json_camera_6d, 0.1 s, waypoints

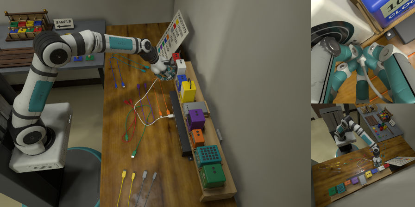R 81 -150 1146, 57 47 67, -81 42 41, 3, tips 0 -15 143, 11 -3 146, 6 4 144, -5 5 144, -11 -2 145. Base. Camera 906, 1 -63 -78
{"arm": {"position": [0.081, -0.150, 1.146], "rotation": [0.085, 0.775, -0.626, -0.814, 0.417, 0.405], "gripper": 0.003, "thumb": [0.000, -0.015, 0.143], "index": [0.011, -0.003, 0.146], "middle": [0.006, 0.004, 0.144], "ring": [-0.005, 0.005, 0.144], "little": [-0.011, -0.002, 0.145]}, "base": [0.000, 0.000, 0.000]}

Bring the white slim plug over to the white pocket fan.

{"arm": {"position": [0.081, -0.149, 1.147], "rotation": [0.078, 0.773, -0.630, -0.816, 0.413, 0.404], "gripper": 0.011, "thumb": [0.000, -0.004, 0.136], "index": [-0.018, 0.006, 0.124], "middle": [-0.010, -0.015, 0.125], "ring": [0.011, -0.015, 0.125], "little": [0.017, 0.005, 0.125]}, "base": [0.000, -0.001, 0.000]}
